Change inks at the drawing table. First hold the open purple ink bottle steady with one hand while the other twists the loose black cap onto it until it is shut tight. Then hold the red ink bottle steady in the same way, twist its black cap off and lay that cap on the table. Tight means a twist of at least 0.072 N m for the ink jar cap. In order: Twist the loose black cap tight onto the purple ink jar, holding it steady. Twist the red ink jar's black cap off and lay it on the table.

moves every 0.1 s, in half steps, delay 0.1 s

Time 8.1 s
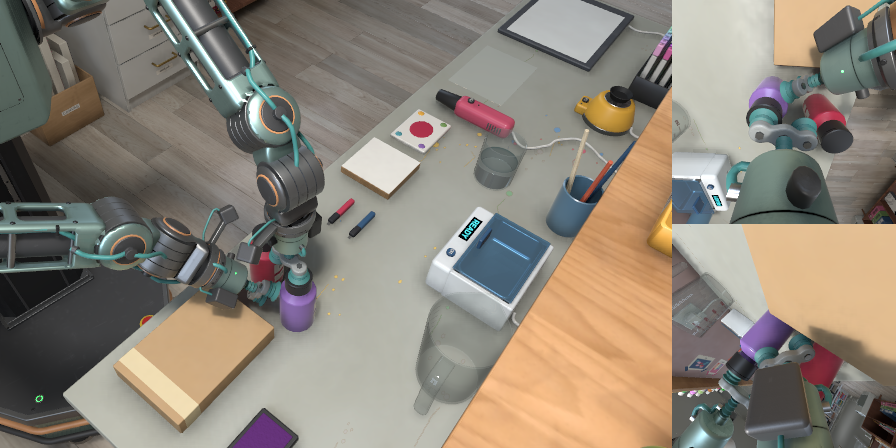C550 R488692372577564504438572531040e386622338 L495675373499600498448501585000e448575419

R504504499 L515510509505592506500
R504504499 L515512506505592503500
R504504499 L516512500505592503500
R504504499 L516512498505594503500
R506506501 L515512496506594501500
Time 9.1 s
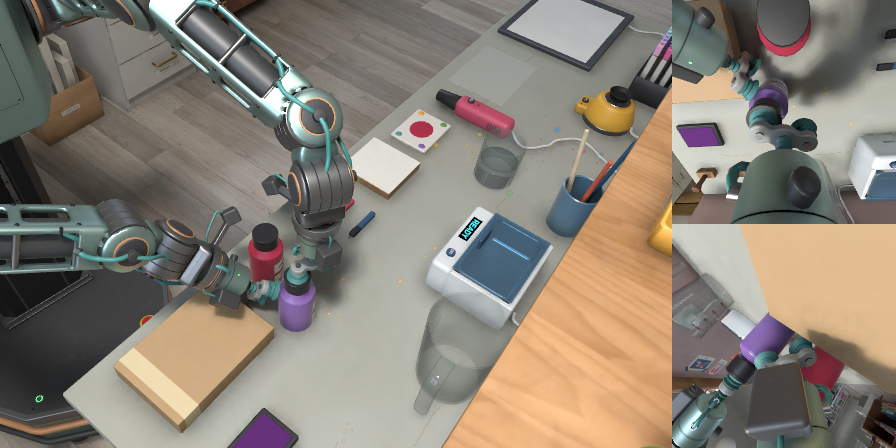C550 R489693372577564503439572531040e386623339 L504675371497600498592504540000e449587411

R504508499e501510502 L502512483503592498500e480528475
R504508499 L499512483502594499500e481526479
L498512484499594498500e477526477
R506508501 L495512484499594498500e474524477
L493512485499592498500e471522477
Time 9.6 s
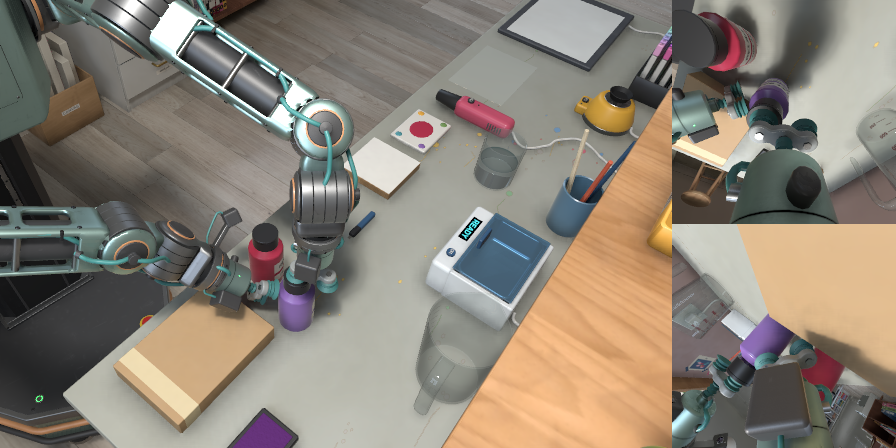C550 R489693372577563503439573532040e386624339 L503676367497600500590503457000e449594407

L490512485497592500500e469520476
R504508499500498503500 L489510486497594500500e466518476
L487510490496592501500e463516476
L485510494496592501500e461514477
R504508502 L485510497495592504500e462504481
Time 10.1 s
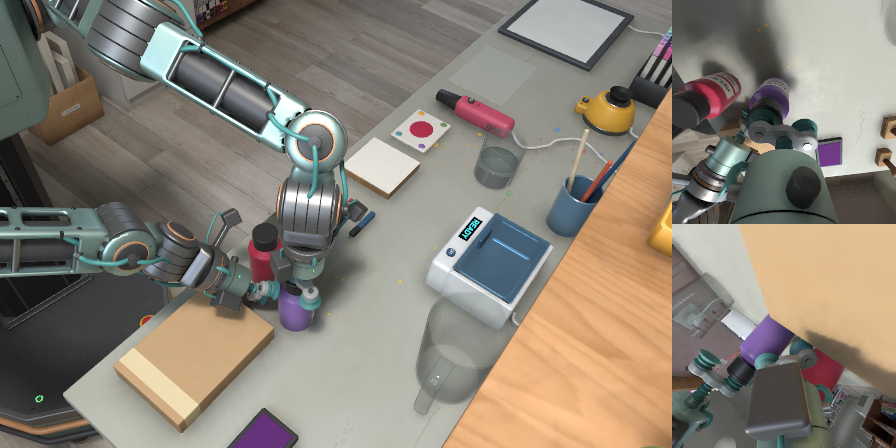C550 R489693371577563503439573531040e386624339 L500676364499600501526501404000e446599403

L484508500495592504500e465494487
L487508503494590505500e466488489
L488508504495578507500e470490491
L492508506495566507500e476490496
L495506504495548507500e480492500
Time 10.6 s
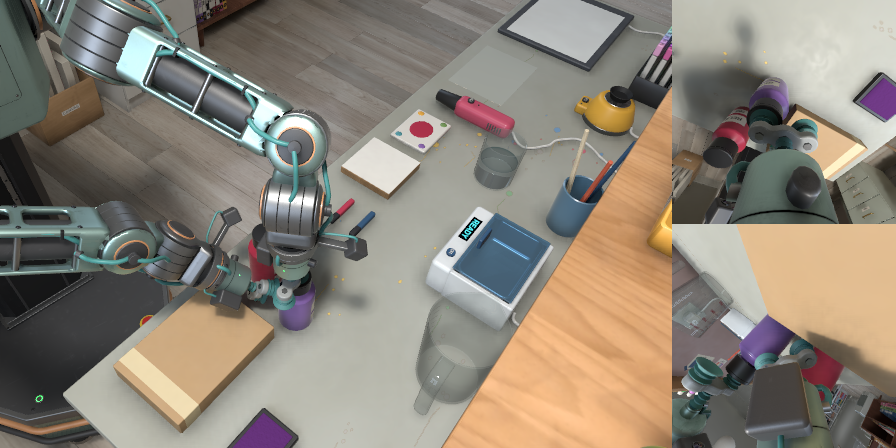C550 R489693372577563504439573531040e387624340 L496676364500600501454501411000e440597400

R503506495 L497506502495534507500
R499494496 L498506501496518508500
R492486496
R488478494
R486476495
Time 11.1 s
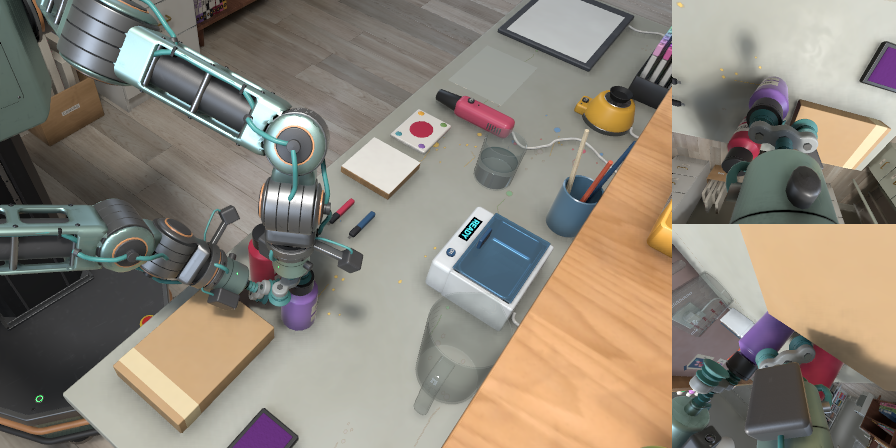C550 R487691372577564504438573531040e385622338 L495676365499600502441501420000e439597400

R492484499 L497504500
hold
hold
hold
R497498500 L497504500494500499530
R494494499
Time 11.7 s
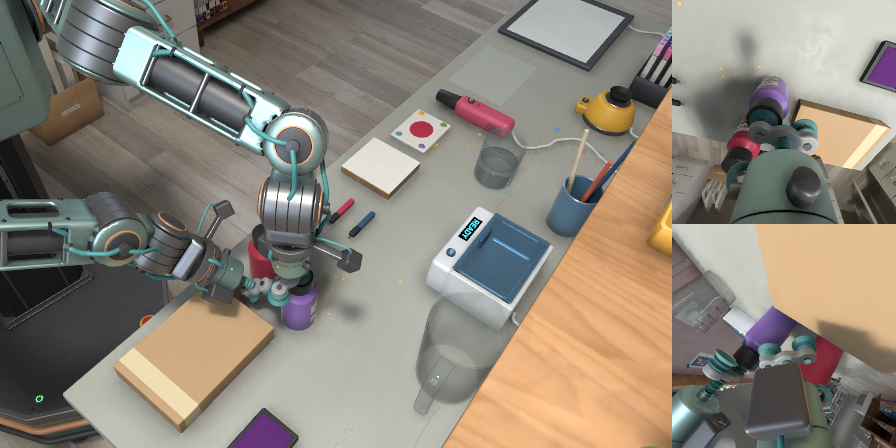C550 R486689372577564504438572531040e385620336 L495676365500600501441501420000e438597399

R496494498 L499504498e506480511
Le517466522
Le514460525
L500502503e513462523
L498502501e514464525
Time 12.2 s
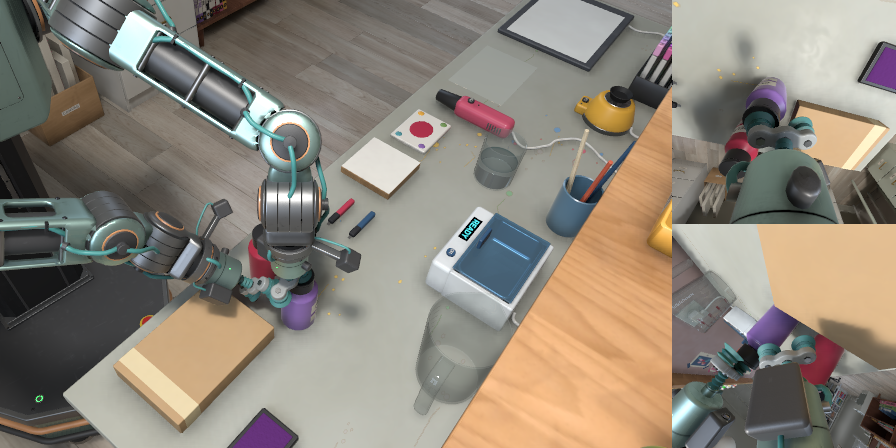C550 R486688371577564504438572531040e384619336 L495677364500600499441499420040e440589403

Le515468526
Le518472526
L501502502e518476526
Le521480527
R498498501 L498502501500500500500e521486524
